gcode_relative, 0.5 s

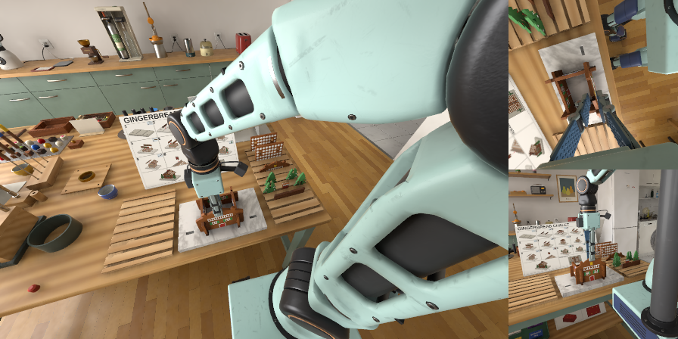R 289 168 942, 1 0 -100, -100 -6 -1, 17. Base. Camera -1 118 1388, 68 -15 -72, -21 -98 0

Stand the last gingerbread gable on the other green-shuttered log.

G91 G1 X32.1 Y-35.7 Z31.0 A-0.1 B0.3 C0.5 S20.3
